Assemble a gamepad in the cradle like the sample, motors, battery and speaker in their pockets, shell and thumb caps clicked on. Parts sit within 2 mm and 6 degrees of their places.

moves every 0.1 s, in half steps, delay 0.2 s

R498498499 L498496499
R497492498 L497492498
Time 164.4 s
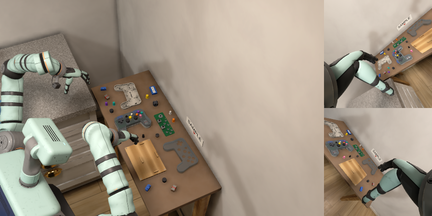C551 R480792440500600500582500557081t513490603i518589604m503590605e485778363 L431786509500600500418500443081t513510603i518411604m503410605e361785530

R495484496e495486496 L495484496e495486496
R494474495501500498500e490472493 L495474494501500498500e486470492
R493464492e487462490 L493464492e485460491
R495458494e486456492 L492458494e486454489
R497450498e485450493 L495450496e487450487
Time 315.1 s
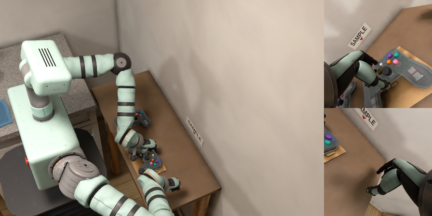C551 R526846424500600500591500541031t513510605i513569605m505537562e513767349 L504853471500600500409500458042t513498606i513425607m505463556e474763519

Lm500499498
hold
hold
L496500502500498500500
hold
L495500504500498500500
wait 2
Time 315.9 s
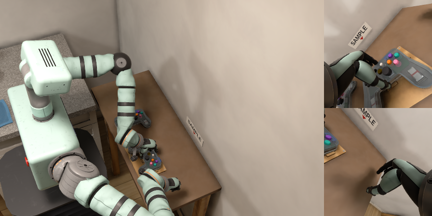C551 R526846424500600500591500541031t513510605i513569605m505537562e513767349 L504853472500600500410500457042t513498606i513425607m505462553e474763519

hold
R497484500500496500500 Lt500490501i500506501
R497468500500488500500 L496502502t500499500i500499500
R496450502501472498500 Lt500501500
R496438502500452500500 L499498502t500502500i500498499
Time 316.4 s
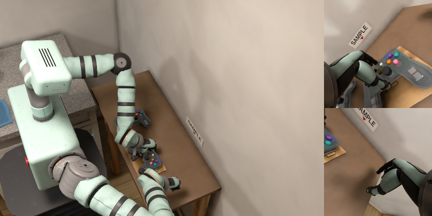C551 R526843424500600500590500544031t513510605i513569605m505537562e512764348 L504853472500600500410500456043t513499606i513425607m505462553e474763519

R497454500500436500500 L499496502t500502500
R497478500500428500500 L497494500t500502500i500498499
R500492500500432500500 L497484500i500497499
R499494502502442501500 L496470502
R499494502502462501500 L495442506500502500500i500496499
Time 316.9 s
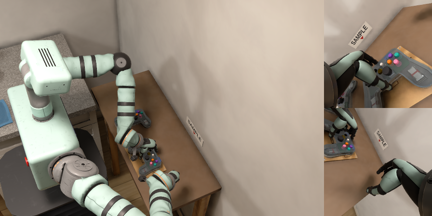C551 R526834424500600499551500586031t513510605i513569605m505537562e506751342 L504852472500600500410500456047t513502605i513424607m505462553e473762519

R499496502501482498500e505482509 L492420514500508500500t500503500i500494499m500501503
L482424534500520500500t500505499i500492498m500501506
R496498502498498499500 L472440556500534500500t500505499i500492498m500502506
L463466578500546500500i500493498m500501506
L456488593500556500500m500500504e417476621
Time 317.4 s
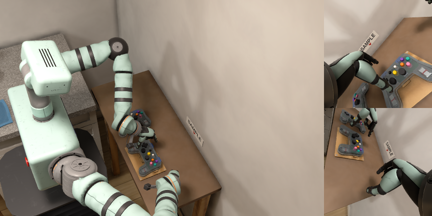C551 R526834424500600501535499594031t513510605i513569605m505537562e507748343 L501835479500600500404500471053t513507605i513419606m505463558e468747532

L453496597499558502500t500501500e402478611
L454498593499558502500t500501500i500497499e394474598
L459498580500550500500i500497499m500500501e406478569
L467498563500540500500e429476544
L480500540500526500500e459482521
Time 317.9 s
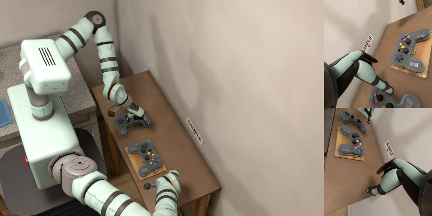C551 R526834424501600500535500594031t513510605i513569605m505537562e507747343 L489833503500600500402501522057t513509604i513415605m505463562e442741560

L493496520500514500500e482488507
Le496498502
L499498502
hold
hold
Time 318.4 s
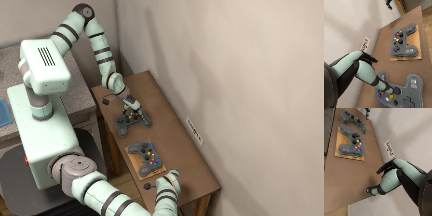C551 R526834424500600500535500594031t513510605i513569605m505537562e507747343 L487834509500600499406500535057t513509604i513414605m505464562e436739563

hold
hold
hold
hold
hold
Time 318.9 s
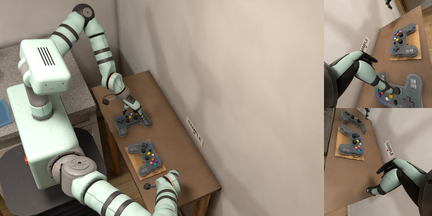C551 R526834424501600500535500594031t513510605i513569605m505537562e507747343 L487834509500600499406500535057t513509604i513414605m505464562e436739563

hold
hold
hold
hold
hold
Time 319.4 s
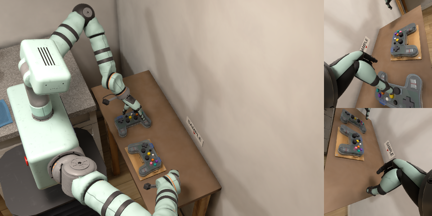C551 R526834424501600500535500594031t513510605i513569605m505537562e507747343 L487834509500600499406500535057t513509604i513414605m505464562e436739563

done
